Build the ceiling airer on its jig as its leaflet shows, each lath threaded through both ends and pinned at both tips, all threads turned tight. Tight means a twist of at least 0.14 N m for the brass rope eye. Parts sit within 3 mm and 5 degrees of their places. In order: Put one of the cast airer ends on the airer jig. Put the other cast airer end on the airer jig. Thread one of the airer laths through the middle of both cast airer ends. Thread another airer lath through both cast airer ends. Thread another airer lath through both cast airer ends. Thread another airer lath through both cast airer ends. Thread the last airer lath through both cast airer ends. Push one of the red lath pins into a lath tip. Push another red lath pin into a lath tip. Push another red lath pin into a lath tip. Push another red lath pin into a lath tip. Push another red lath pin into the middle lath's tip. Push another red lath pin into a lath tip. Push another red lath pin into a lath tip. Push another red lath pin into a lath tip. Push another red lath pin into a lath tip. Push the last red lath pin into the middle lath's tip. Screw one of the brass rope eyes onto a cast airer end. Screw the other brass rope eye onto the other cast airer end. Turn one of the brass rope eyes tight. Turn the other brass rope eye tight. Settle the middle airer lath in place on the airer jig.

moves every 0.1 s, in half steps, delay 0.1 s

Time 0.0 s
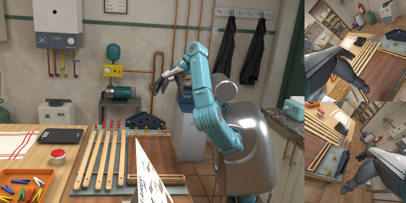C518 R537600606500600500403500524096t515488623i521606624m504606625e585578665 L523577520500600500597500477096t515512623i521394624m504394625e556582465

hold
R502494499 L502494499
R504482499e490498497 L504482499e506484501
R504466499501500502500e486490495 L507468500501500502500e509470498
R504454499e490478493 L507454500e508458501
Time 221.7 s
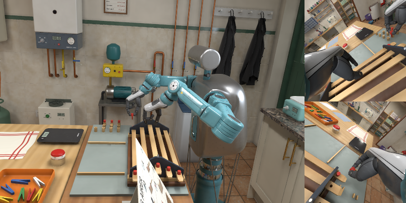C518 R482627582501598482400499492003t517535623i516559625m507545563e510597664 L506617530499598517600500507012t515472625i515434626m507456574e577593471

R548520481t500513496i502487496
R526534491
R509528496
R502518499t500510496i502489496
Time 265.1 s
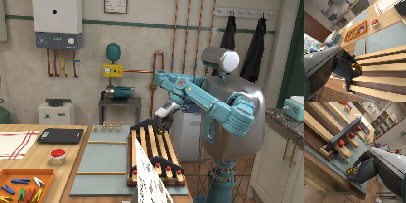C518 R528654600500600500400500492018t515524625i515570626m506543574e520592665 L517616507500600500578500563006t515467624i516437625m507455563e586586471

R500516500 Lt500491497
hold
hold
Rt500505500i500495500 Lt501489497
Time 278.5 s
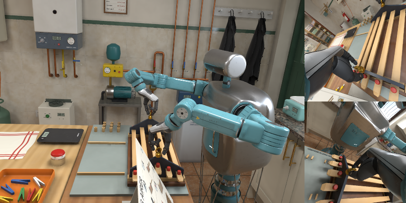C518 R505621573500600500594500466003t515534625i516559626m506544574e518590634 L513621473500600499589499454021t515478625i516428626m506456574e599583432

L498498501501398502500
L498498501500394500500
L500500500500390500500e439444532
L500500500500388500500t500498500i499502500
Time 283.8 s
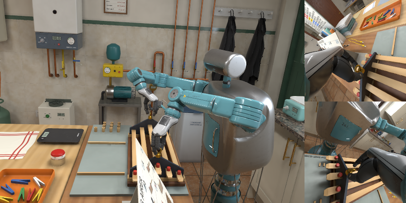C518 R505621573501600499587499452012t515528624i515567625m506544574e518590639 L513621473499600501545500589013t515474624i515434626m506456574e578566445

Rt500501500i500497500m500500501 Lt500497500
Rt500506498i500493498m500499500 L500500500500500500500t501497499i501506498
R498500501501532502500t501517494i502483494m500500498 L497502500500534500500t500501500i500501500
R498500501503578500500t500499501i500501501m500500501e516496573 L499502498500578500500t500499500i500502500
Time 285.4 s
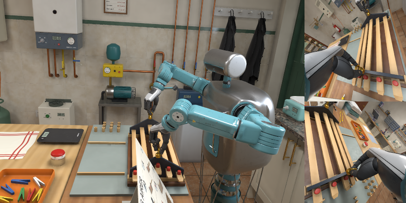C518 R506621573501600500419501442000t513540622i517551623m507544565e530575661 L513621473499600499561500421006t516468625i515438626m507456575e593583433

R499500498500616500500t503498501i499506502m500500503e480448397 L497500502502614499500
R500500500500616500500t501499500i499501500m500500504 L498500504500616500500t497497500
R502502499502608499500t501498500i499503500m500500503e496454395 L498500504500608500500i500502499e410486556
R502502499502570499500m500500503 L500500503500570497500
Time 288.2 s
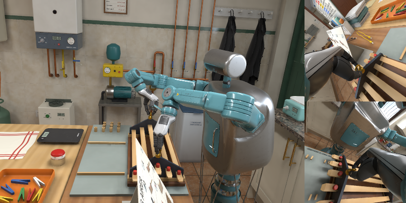C518 R505621573501600499594499466002t515534624i516559624m506544574e518591634 L513621473499600500530500595008t515470624i516437626m506456574e574565448

Rt502520492i503481492m500500497 Lt502480493i503520492m500500497
Rt502516494i503486494m500500497 Lt500499500i500499500m499500500
Rt501505499i500497500m500500497 Lt499499500i500501500m500500499
R502498499500510500500t501497502i499506503m500500497 L500498500500510500500t499497499i500502499m500500497
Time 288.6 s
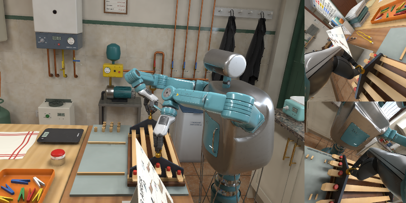C518 R505621573501600500594499466000t515542621i517550621m506544571e518591634 L513621473500600500530500595000t516461622i517448623m506456573e574565448

R500498500501550502500t501496502i498507503m500500497e509496548 L500500500500550500500t500494498i501507498e538508474
R500500500501590502500m500500497 L502502499500590500500t500504502i499494502m500500502
R501498502500610500500i500502500 L503500500500610500500t499507503i498491503m500500502
R498500501499614498500m500500499e536492601 L500500500500614500500t499507502i499490502m500500502e586554445
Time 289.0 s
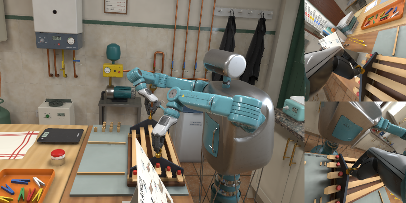C518 R505621573499600501578501437000t514538624i516556624m506544568e519591643 L513621473500600500560500580000t516462623i517446624m506456571e582568442

R498500501497614500500t502499500m500500501 L499500498501614502500t499505501i499494501m500500501
R501498502497602500500t501500500i499502501m500500502 L502500499501602502500i500499500
R500500500497560500500t501498500i499503501m500499503 L500500497501560502500
Lt498499500i500503500
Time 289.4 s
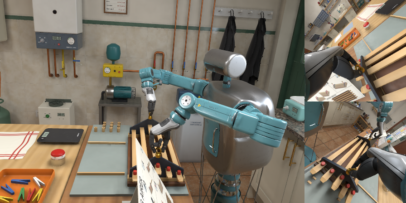C518 R505621573500600501510501400000t514537624i517556624m506544568e527588661 L514621473500600500599500514009t516470625i515436626m506456574e597579433

Rt502498500m500500502 Lt498498499i500504499
Rm500500502 Lt498497499
R500500500500500500500t501501500 L500500500500500500500t499496499i501504499
Rt501504500i500498500 Lt499495499i501504499
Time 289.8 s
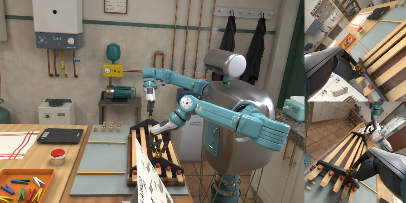C518 R505621573500600500501500400002t514535624i516559625m506543571e528588662 L513621473500600500600500505009t515471625i515437626m506456574e598580433

Rt501505500i500497500m500500499 Li501505499
R500500500500502500500t501504499m500500498 L500500500500502500500t499494499
R500500500500506500500t501501499i500498499 L500500500500504500500i500505499
R500500500500528500500i500500499 L498500501500526500500t500493498i501506498
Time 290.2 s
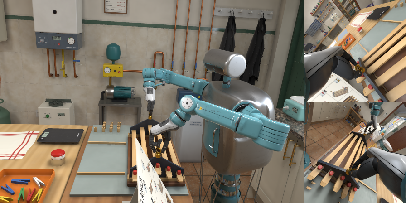C518 R505621573500600500501500400000t514537624i516557625m506543570e528588662 L513621473500600500600500504008t515470625i516438626m506456574e598580433

R498500501500562500500t501499500i500501500 L498500501500562500500
R500500500500588500500 L500498500500588500500t500493498
R500500500500598500500t501502500i500499500m500500501 L499498498501598502500t500494498i500503499
R500500500499600498500i500499500e502454486 L497498500501600502500t500495499
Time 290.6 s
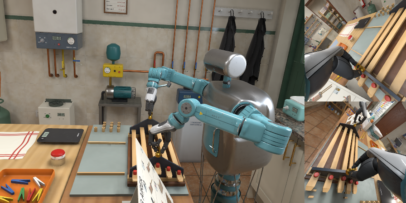C518 R505621573500600500463500407001t514535624i516558625m506543570e530584665 L514621473500600499594500467002t515467624i516442625m506456574e600583432

R500500500499604498500m500500502 L497500500500606500500i500501500
R500500500500612500500 L498500501500612500500
R500500500500614500500 L498500501500614500500t500498499i500501500
R502500499500614500500t501501500m500500501e474458399 L500500503500616500500t500499500i500501500
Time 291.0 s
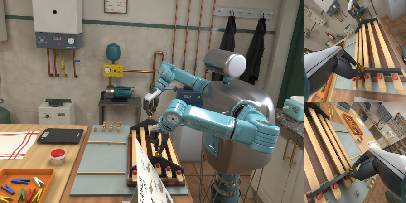C518 R505621573501600500409501458000t514536624i516558625m506543571e528575658 L513621473500600500545500411000t515464624i516441625m506456574e589583434

R502500499500616500500e484450389 L502500503498616501500
R503500500502610499500e505430391 L502500503498610501500t500500501e412490557
R503498500502574499500e514440426 L503500500500572500500
R503498500501526502500 L503500500499526498500t500502500i499498500
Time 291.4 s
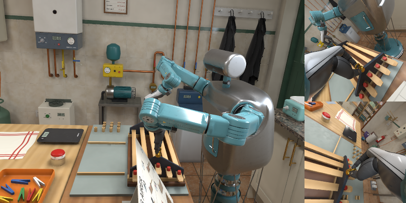C518 R505621573501600499407501537000t514535624i516558625m506543572e526564637 L513621473499600501466500406001t515464624i516441625m506456574e570582444

R503500500500466500500t501499500i499503500m500500501 L504500499497464500500t500508499i499491500
R500500500500416500500t501492500i499509500 L503502498497416500500t501514499i499485500e572498453
R500500500500390500500t501487500i499513500m500500502 L502500496497390500500
R500500500500386500500 L500500497500384500500t500507500i500494500
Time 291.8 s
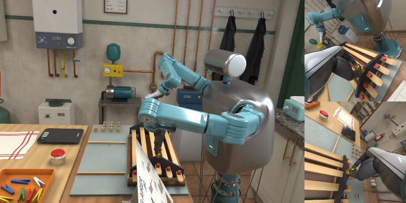C518 R505621573500600499402501522004t515534624i516560625m506543573e527562640 L513621473499600500481500402012t515472624i515434625m506456574e574581442

R498502501500386500500e523548603 L499500498501382502500
R500500500498386501500 L500500500501384502500i500501500
R500498500497392500500 L503498500501390502500t500499500e575502480
R497498500497398500500 L500498500502398503500
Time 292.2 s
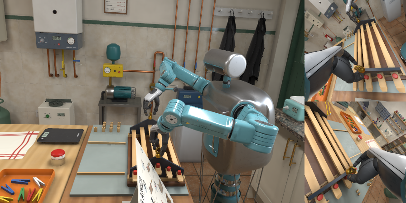C518 R505621573500600501418501443019t515523624i515571625m506543574e531571660 L513621473500600499559499420022t515479624i515428625m506456574e592583433

R497500500497402500500 L500500500501402502500
R499500498497402500500e480566497 L500500500501402502500
R499500498498400501500e467574473 L501498502501400502500
R499502498500396500500 L500500503501396502500
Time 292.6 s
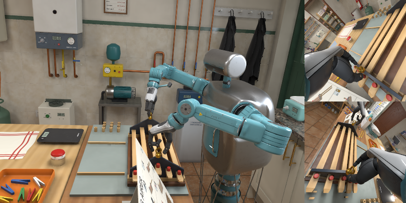C518 R505621573500600500476500403020t515523624i515571625m506543574e530582665 L513621473500600499598500480021t515478624i515428625m506456574e600582432

R499502498500392500500 L498500501500392500500e445454524
R499500498500388500500 L499500498500388500500
R500500500500386503500t500504500i500498500e463506405 L500498500500386500500t500498500i500502500e418440550
R502500499500386503500t500509500i500492500 L500500500500386500500t500493500i500508500
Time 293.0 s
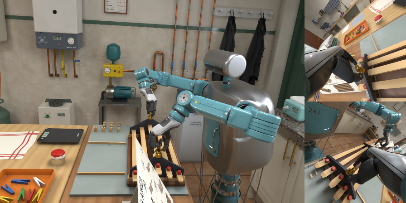C518 R505621573501600499550499414020t515523624i515571625m506543574e522591652 L514621473500600500584500554021t515478624i515428625m506456574e590574437

R502500499501396502500t500503500i500496500 L500500500500396500500t500490500i500511500e420458561
R500500500503436500500t501511498i501490498m500500498 L501502502500436500500t500497500i500504500
R500500500503476500500t500501500i500498500m500501500 L501500502499476498500t501484496i502516495m500500498
Rt500503501i500497501 Lt499499500i500503500m500500501
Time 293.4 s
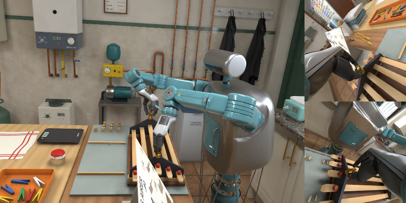C518 R505621573501600498594498465010t515529624i515565625m506543574e518591634 L513621473498600500532501595009t515470624i515437625m506456574e575565447

R500500500501510502500t500501501m500500501 L501500502502510499500t500499501m500500501
R497500500501550502500t500501500i500498500e509496548 L499502498502550499500t500498499i500502499m500500501
R498500501501592502500t501517494i502483494m500500498 L499500498500592500500t502479492i504521491m500500497
R501500502500612500500t500501500i500498500m499500500 L501498502498612501500t503470487i506529486
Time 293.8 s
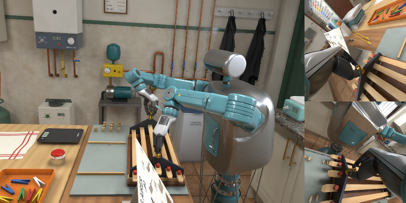C518 R505621573501600499589499453006t515532625i516562626m506544574e518591638 L513621473500600501544500590003t516467624i516441625m506456574e577566445

R501500502500614500500i500499500e536492601 L501498502500614503500t502477490i504522489m500500497e588552448
R498498501499612498500t501502499i500498499m500500499 L500498500501612502500t502484493i502514493m500500497
R501498502499612498500t502508497i501492497m501500497 L500496500500610500500t502490496i502508496m500500497
R503500500499608498500t502506498i501495498 L500496500500606500500t501496499i500502499m500500497
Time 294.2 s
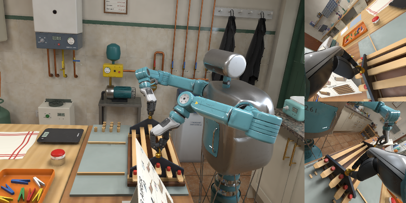C518 R505621573500600500528500404002t514534624i516559625m506544574e525589657 L513621473500600500595501531000t516458621i517451622m506456571e594577434

R503498500497602500500t502505499i501495499m500500497e529460535 L500496500501602502500t500501500i499498501m500500497
R503498500498600501500t503505499i501495499m500500497 L499498498503600500500t500503501i498496501m500500497
R503498500500600500500m500500497 L499498498500600500500t500505502i499496502m500500497
R502498499500602500500t502502500i500498499m500500497 L497500500498602501500
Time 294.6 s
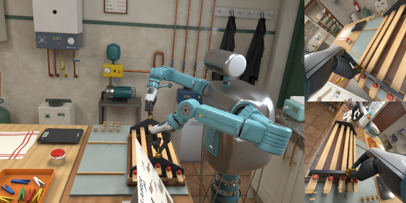C518 R505621573501600500455501411000t514539623i517555624m506544570e531582665 L513621473500600500591500458000t517460622i517447623m506456567e599583432

R500498500498608501500t502500500i499500500m500500497e486450448 L500500500500608500500t498502501m500500501
R500498500498614501500t502499501i500501501m500500497 L500500500500614500500i500499501m500500502
R500498500501616502500t502498501i500502501m500500499 L500502503500616500500t498501500m500500503
R500498500501616502500t502498501i500502501m500500502e476456390 L500502503500614500500m500500503
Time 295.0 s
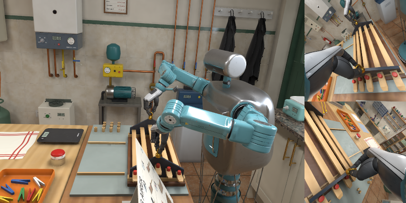C518 R505621573502600499406501467000t514539623i516555624m507544566e528573656 L513621473500600500536500407000t517464624i516444625m507456566e587583435

R502500499503616500500t502498501i499503501m500500503e490446387 L501502502498614501500t498501500i500499500m500500503
R502498499503596500500t502499501i499502501m500500504e506442405 L501502502498594501500m500500503e424486553
R500498500502552503500 L500502500499552498500
R500498500501496502500t502499500i500501500 L500500500497496500500t498501500i500499500m500500502
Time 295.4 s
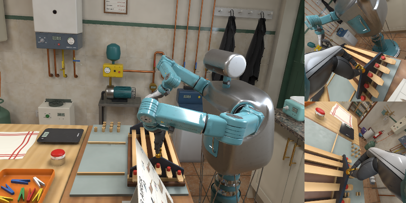C518 R506621573501600499410502543000t513537624i516556625m507544569e526563635 L513621473499600501460501408000t517465624i516443625m507456570e569582445

R498500501500438500500t502494500i499506500m500500502e507508555 L500500500497438500500t498506501i499494501m500500502
R500500500500400500500t502488500i499512500m500500502 L502500499499400498500t498510501i499489501m500500502
R500498500498386501500t501487500i499514500m500500502 L503500498500386500500t499511500i499488500m500500502e597504449
R500500500498386501500m500500502 L502500499500384500500t500508500
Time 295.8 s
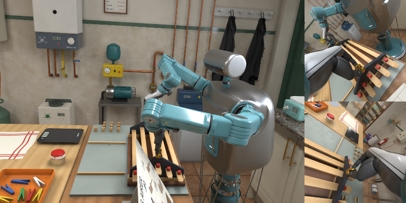C518 R505621573501600500401501512006t515532624i516562625m507544571e527564643 L513621473500600500492500400008t515470624i515437626m507456573e576582440

R498500501498386501500 L500498500501386502500
R498502501498388501500m500500502 L500500500503388500500i500498500
R497500500498394501500e516544551 L500500500503394500500e562502486
R499500498497398500500 L501498502501398502500
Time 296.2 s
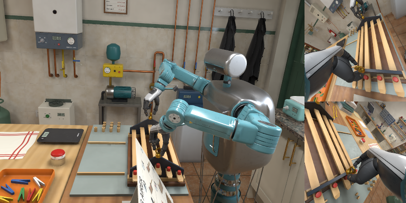C518 R505621573501600500424501435020t515523624i515572625m507544573e531574662 L513621473500600499568499426020t515477624i515429625m507456574e594583433

R499498498497400500500 L501498502501400502500
R497498500498400501500e476558485 L500500500501400502500
R497500500500398500500 L500500500500398500500e478466511
R500502500500394500500 L500500500500394500500
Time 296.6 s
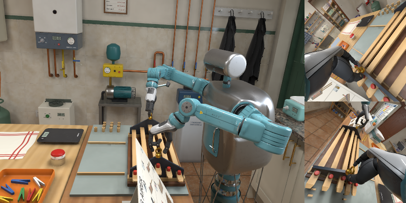C518 R505621573500600500486500401021t515522624i515572625m507544574e530583664 L514621473500600500599500490020t515478624i515429625m507456574e599582432

R500500500498390501500 L499500498500390500500
R502502499498386501500e461514409 L500500500500386500500t500498500i500501500e420444546
R500502497501384502500t500506500i500494500 L500500500500384500500t500492500i500507500
R499500498501386502500t500511500i500489500 L500500500500386500500t500494500
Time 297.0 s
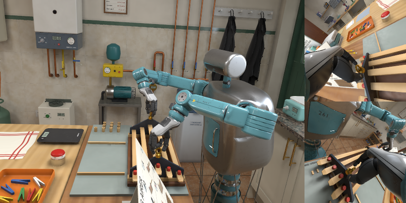C518 R505621573500600499561499420021t515522624i515572625m507544574e522590650 L514621473500600501577500563020t515478624i515429625m507456574e587572438

R500500500501418502500t500503500i500495500 L500500500499418498500t501488497i501512497m500500499e436472548
R500500500503464500500t501511497i502489497m500500498 L500500503499462498500t500498500i500503500m500500501
Rt500501500i500497500m499500500 Lt500497500i500503500
Rt500501501
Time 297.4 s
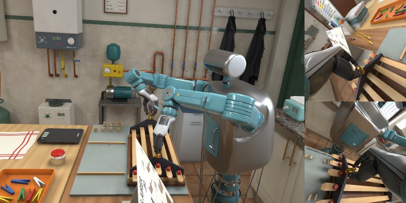C518 R505621573501600499594498466008t515530624i516563625m507544574e518590634 L513621473499600500530500595005t516467623i516439624m507456573e575565447

R500502500501500502500t499499502i499501502m500500501 Lt500499500
Rt500503499i501496499 Lt501485495i502515495m500500498
R500500500t501518494i503481493m500500498 Lt500499500i500500501m499500500
Rt500501500i500501500m500499500 Lt500492498i501507498m500500498
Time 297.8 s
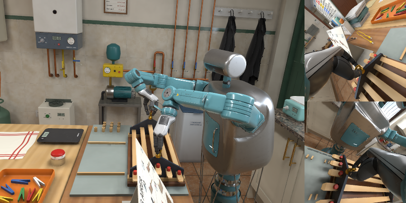C518 R505621573501600499594499466005t515532624i516560625m506544574e518590634 L513621473499600500530500595001t516465623i516442624m507456574e574565448

Rt500494502m500500501 Lt501489496i502511495m500500497
Rt500496501i499503501m500500501 Lt500491497i501509496
R500500500500528500500t500497501i499503501e506494531 L500500500500528500500t499501501i500499501m500500497
R500500500500572500500 L499498498500574500500t499504502i499496502m500500497
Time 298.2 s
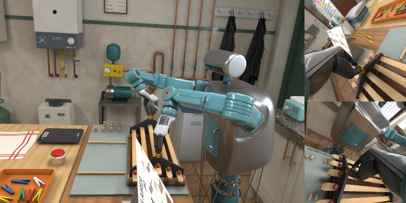C518 R505621573500600499594499466003t515533624i516559625m506544574e518590634 L514621473499600500530500595000t516459622i517448622m506456571e574565448

R498500501500604500500 L500498500500604500500m500500497e581538441
R498500501500614500500i500501500 L500500500500614500500t499500500i500499500m500500497
R498500501499614498500 L500502500500614500500i500501500m500500499
R498500501499612498500t500501500e542478581 L499502498501612502500i500501500e572554465
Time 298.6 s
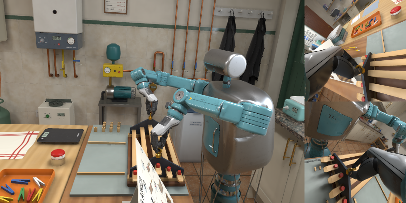C518 R505621573500600500555501417005t515533625i515561626m506544574e522589651 L514621473500600500582500558000t517463624i516444624m507456568e588572438

R497500500499610498500 L499502498501606502500t499501500i500500501m500500501
R498500501497604500500 L499500498501602502500i500499500m500500502
R498500501497600500500 L499502498500600500500t498502501i500499500m500500503
R500500500500600500500e512454503 L497502500500600500500t498503501i500497500
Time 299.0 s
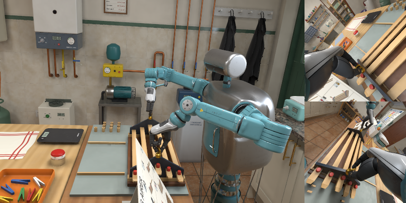C518 R505621573500600500480500402005t515532625i516561625m506544574e530584664 L513621473499600500599501484000t517463623i516444625m507456568e600582432

R500500500500600500500 L497500500500600500500m500500502
R499500498500604500500t501502499 L499500498500606500500t498500500i500501500
R499500498499612498500i499499500e482448436 L500502500500612500500i500502500m500501502
R499500498500616500500 L498502501500616500500
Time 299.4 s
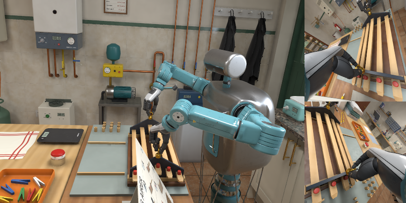C518 R505621573501600500420501440005t514532625i516561626m506544574e530575661 L513621473500600500563500422002t517465624i516441625m507456571e594583433

R500500500500616500500t501502499 L498500501498616501500i500501500
R500500500500614500500e480464392 L498502501498616501500
R502500499502610499500t502503500e496452392 L498502501497610500500e406486559
R502500499503574500500i500499500 L498500501499574498500t498500500
